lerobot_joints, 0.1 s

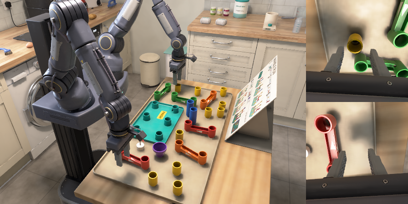R joints -5 32 -32 110 -5 35 -15, 405 -341 88, -1 0 -100, -5 -100 0, 42. L joints 1 30 -17 114 -20 33 -5, 402 304 84, 0 0 -100, -10 -100 0, 49. Torso joints 564. Base. Camera 772 -901 761, -33 77 -55, 92 39 -2
{"right_j1.pos": -4.7, "right_j2.pos": 31.6, "right_j3.pos": -31.6, "right_j4.pos": 110.3, "right_j5.pos": -4.6, "right_j6.pos": 34.6, "right_j7.pos": -15.3, "right_grip.pos": 38, "left_j1.pos": 1.1, "left_j2.pos": 30.0, "left_j3.pos": -17.4, "left_j4.pos": 113.9, "left_j5.pos": -19.6, "left_j6.pos": 33.2, "left_j7.pos": -5.3, "left_grip.pos": 45, "t1.pos": 563.7, "forward.pos": 0.0, "left.pos": 0.0, "turn_left.pos": 0.0}

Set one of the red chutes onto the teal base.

{"right_j1.pos": -11.8, "right_j2.pos": 32.4, "right_j3.pos": -33.0, "right_j4.pos": 112.4, "right_j5.pos": -4.9, "right_j6.pos": 34.2, "right_j7.pos": -7.8, "right_grip.pos": 38, "left_j1.pos": -0.8, "left_j2.pos": 29.3, "left_j3.pos": -18.0, "left_j4.pos": 117.1, "left_j5.pos": -20.8, "left_j6.pos": 31.4, "left_j7.pos": -4.1, "left_grip.pos": 45, "t1.pos": 563.6, "forward.pos": 0.0, "left.pos": 0.2, "turn_left.pos": 0.0}
